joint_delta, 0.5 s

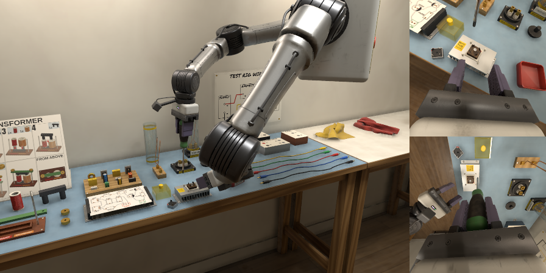R joints 83 -6 -111 80 82 -67 -151, 459 138 1064, 7 3 -100, 87 -50 4, 29. L joints 25 46 -91 108 -42 -51 -81, 365 160 902, 80 -29 -53, -34 -94 0, 47. Torso joints 718. Base. Camera -58 1043 1398, 41 -85 -32, -90 -43 -2

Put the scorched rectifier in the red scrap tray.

R548568487489352619509471 L649510426501744606324497 T501 B500500500
